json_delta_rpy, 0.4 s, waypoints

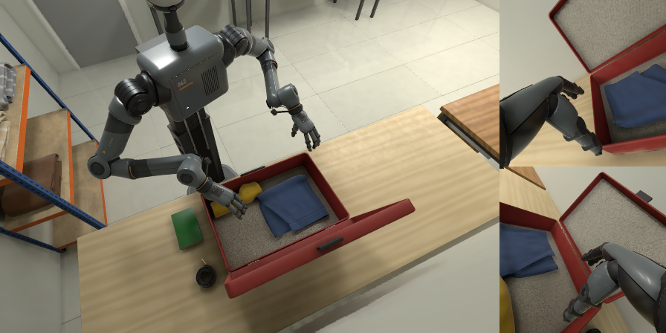R 467 -172 268, 16 6 -98, 92 35 17, 96, tips 17 -13 122, 29 104 124, 6 106 125, -18 107 121. L 453 268 263, 17 -1 -99, -98 7 -17, 96, tips 17 13 122, 29 -105 124, 6 -107 124, -18 -107 121. Base. Camera 829 -356 1172, -41 33 -85, 68 74 -4

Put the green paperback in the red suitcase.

{"right": {"position": {"x": 0.2, "y": 0.1, "z": -0.1}, "thumb": {"thumb_x": -0.3, "thumb_y": 0.3, "thumb_z": 0.3}, "index": {"index_x": 0.1, "index_y": 1.6, "index_z": -0.2}, "middle": {"middle_x": 0.0, "middle_y": 0.1, "middle_z": 0.0}, "ring": {"ring_x": 0.2, "ring_y": -0.9, "ring_z": 0.1}}, "left": {"position": {"x": -0.3, "y": 1.0, "z": -0.5}, "thumb": {"thumb_x": 0.1, "thumb_y": 0.2, "thumb_z": 0.2}, "index": {"index_x": 0.1, "index_y": -1.7, "index_z": -0.2}, "middle": {"middle_x": 0.0, "middle_y": 0.4, "middle_z": -0.1}, "ring": {"ring_x": 0.2, "ring_y": 0.7, "ring_z": 0.1}}, "base": {"forward": 8.9, "left": -0.8, "turn_left": -10.6}}
